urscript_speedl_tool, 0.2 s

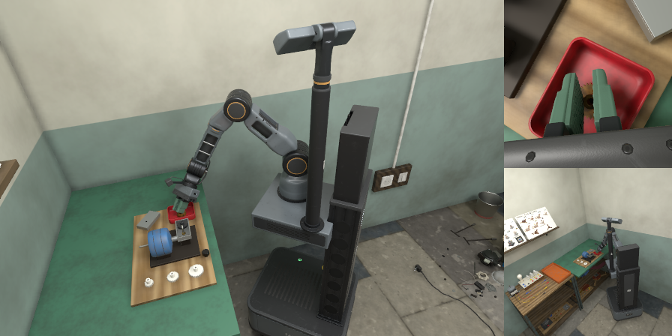R -355 880 1011, -43 71 -55, -79 0 61, 13. Base. Camera 931, -3 56 83, 100 6 0

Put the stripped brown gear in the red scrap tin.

speedl(in_tool([0.000, 0.000, 0.000, 0.00, -0.02, 0.00]), a=5)
rq_move(255)
set_base([0.000, 0.000, 0.00])
